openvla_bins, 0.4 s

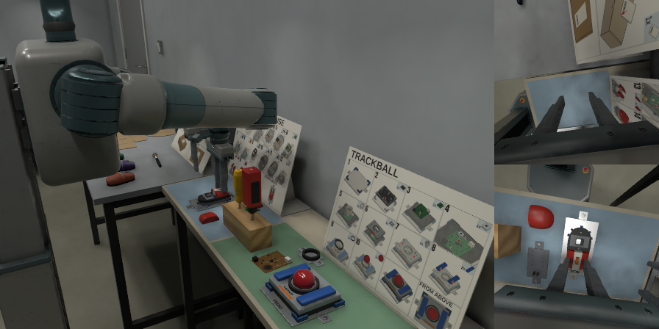R -90 77 1487, 2 93 36, -45 -31 84, 34. L -161 6 1622, 3 93 36, 89 -19 41, 60. Base. Camera 656, -3 -93 -36

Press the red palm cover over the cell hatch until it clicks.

121 116 97 129 188 152 148 128 128 128 128 128 128 120 128 128 128
